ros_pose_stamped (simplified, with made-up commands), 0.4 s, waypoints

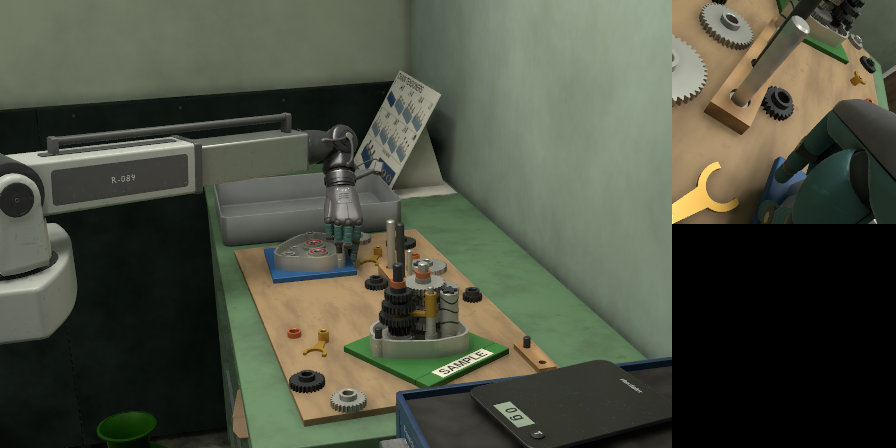R 680 212 45, -1 2 -100, -10 -99 -2, 4, tips 15 31 122, 15 64 123, 7 36 86, -9 31 77, -18 32 70. Base. Camera 305 -1556 695, 18 93 -31, 98 -20 -4
pose: {position: {x: 0.6805, y: 0.2116, z: 0.0452}, orientation: {x: -0.999, y: 0.053, z: 0.006, w: 0.008}}
gripper: {position: 0.0040}
thumb: {thumb_x: 0.0151, thumb_y: 0.0311, thumb_z: 0.1221}
index: {index_x: 0.0154, index_y: 0.0644, index_z: 0.1225}
middle: {middle_x: 0.0066, middle_y: 0.0357, middle_z: 0.0862}
ring: {ring_x: -0.0088, ring_y: 0.0309, ring_z: 0.0772}
little: {little_x: -0.0184, little_y: 0.0324, little_z: 0.0698}
base: {forward: 0.0000, left: 0.0000, turn_left: 0.000}

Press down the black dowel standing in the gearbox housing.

pose: {position: {x: 0.6803, y: 0.2120, z: 0.0356}, orientation: {x: -0.999, y: 0.053, z: 0.006, w: 0.009}}
gripper: {position: 0.0044}
thumb: {thumb_x: 0.0149, thumb_y: 0.0310, thumb_z: 0.1221}
index: {index_x: 0.0153, index_y: 0.0645, index_z: 0.1228}
middle: {middle_x: 0.0066, middle_y: 0.0358, middle_z: 0.0864}
ring: {ring_x: -0.0088, ring_y: 0.0312, ring_z: 0.0778}
little: {little_x: -0.0180, little_y: 0.0326, little_z: 0.0696}
base: {forward: 0.0001, left: -0.0001, turn_left: 0.000}
